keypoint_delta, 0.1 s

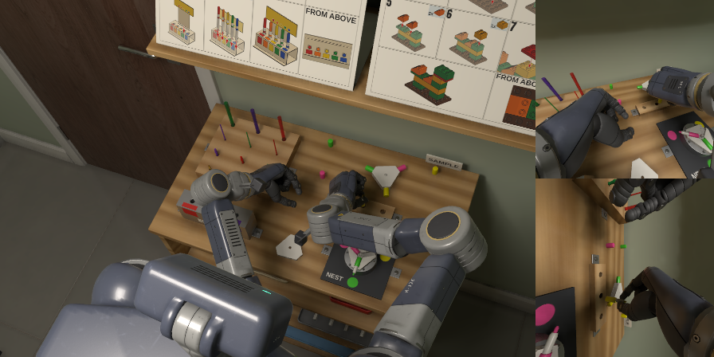R 33 1369 722, 61 77 19, -28 -1 96, 0, tips 15 39 124, 16 56 125, 6 44 65, -10 41 57, -22 41 52. L -123 1333 715, 52 82 -22, -39 0 -92, 9, tips 15 -30 124, 15 -64 126, 6 -43 74, -10 -41 66, -21 -39 59. Base. Camera 1445, -12 86 50, 99 14 0

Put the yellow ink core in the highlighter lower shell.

R518478493471522492472522492t501512496i502488496m500500499r500501499l500500500 L500500500502500504499500496t500501500i500500500m500500499r500500500l499500500
